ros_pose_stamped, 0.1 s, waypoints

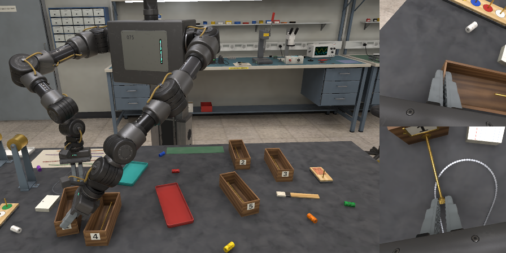R 482 -153 25, 13 5 -99, 54 -84 3, 11. L 729 3 46, 36 -56 -74, -84 -54 0, 3. Base. Camera 1261 596 635, -87 -31 -37, -33 94 -2
right_pose: {position: {x: 0.4816, y: -0.1530, z: 0.0245}, orientation: {x: -0.957, y: -0.281, z: -0.073, w: 0.007}}
right_gripper: {position: 0.0106}
left_pose: {position: {x: 0.7295, y: 0.0032, z: 0.0465}, orientation: {x: 0.819, y: -0.449, z: 0.313, w: 0.173}}
left_gripper: {position: 0.0025}
base: {forward: 0.0000, left: 0.0000, turn_left: 0.000}

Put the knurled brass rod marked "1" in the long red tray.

right_pose: {position: {x: 0.4333, y: -0.1834, z: 0.0243}, orientation: {x: -0.956, y: -0.283, z: -0.075, w: -0.018}}
right_gripper: {position: 0.0000}
left_pose: {position: {x: 0.7286, y: 0.0042, z: 0.0461}, orientation: {x: 0.817, y: -0.450, z: 0.316, w: 0.172}}
left_gripper: {position: 0.0000}
base: {forward: 0.0004, left: 0.0000, turn_left: 0.000}
